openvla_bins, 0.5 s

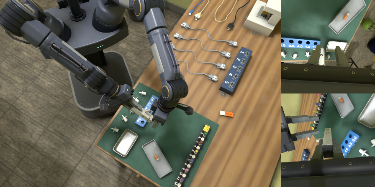R -15 64 971, 69 55 47, -70 37 61, 19. L 63 114 963, -23 57 79, -35 71 -61, 35. Camera 1084, -2 -41 -91

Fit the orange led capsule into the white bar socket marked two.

121 122 147 102 137 77 0 126 163 130 106 199 129 71
